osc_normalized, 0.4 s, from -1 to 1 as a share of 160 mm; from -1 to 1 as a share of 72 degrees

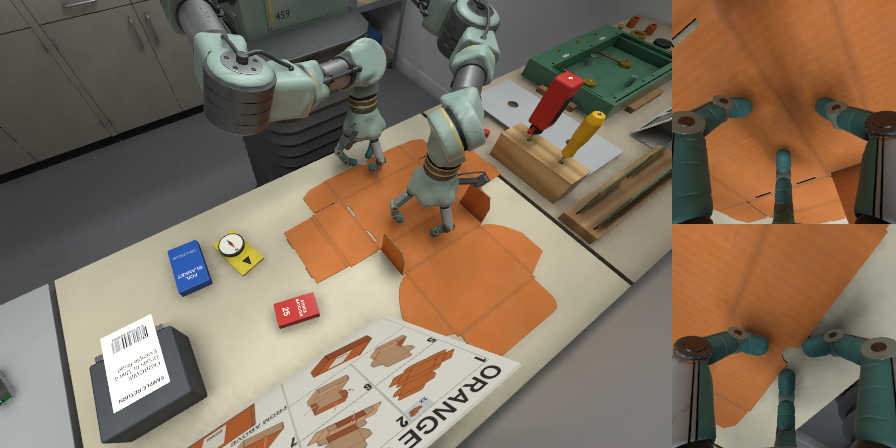R 385 1 3, 20 0 -98, -98 0 -20, 36, tips 0 -25 133, 22 16 133, -21 16 133. L 585 1 15, 1 0 -100, 100 0 1, 70, tips 0 43 145, 37 -22 144, -37 -22 144. Base. Camera 808 -365 578, -46 30 -84, 54 84 1

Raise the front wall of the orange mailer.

[0.012, 0.002, 0.047, 0.001, -0.159, 0.002, 0.52, 0.000, 0.000, 0.000, -0.003, -0.007, -0.001, -0.003, -0.007, 0.000, 0.002, 0.000, -0.002, 0.000, 0.000, 0.000, 0.01, 0.000, 0.001, 0.006, 0.001, 0.004, 0.009, 0.000, 0.007, 0.001, 0.000, 0.000, 0.000]
